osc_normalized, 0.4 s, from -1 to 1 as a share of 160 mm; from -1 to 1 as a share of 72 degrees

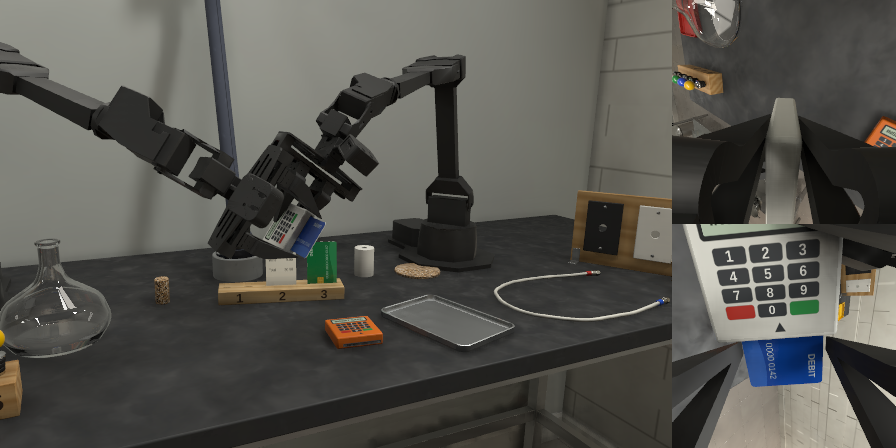R 380 -1 172, -7 82 -57, -3 57 82, 60. L 306 -1 178, 6 -58 -81, -8 81 -59, 17. Camera 1047 -250 344, -89 40 -22, 41 91 1

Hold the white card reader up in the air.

[-0.001, -0.006, 0.003, 0.003, 0.000, 0.000, -1.00, 0.000, -0.002, -0.002, 0.000, 0.000, 0.000, 0.78]
